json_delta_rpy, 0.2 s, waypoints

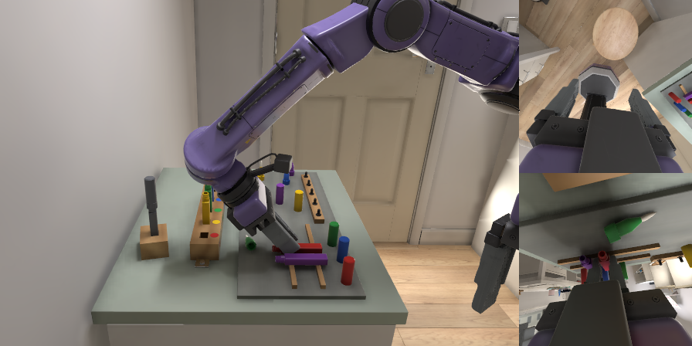R 448 -383 36, -53 35 -77, -55 -83 0, 17. L 475 -7 165, 0 0 -100, 0 -100 0, 94. Camera 834 57 421, -54 -74 -40, -82 58 3

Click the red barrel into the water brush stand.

{"right": {"position": {"x": 0.2, "y": -0.1, "z": -0.9}, "grip": 0.00}, "left": {"position": {"x": -0.1, "y": 0.0, "z": 0.0}}}
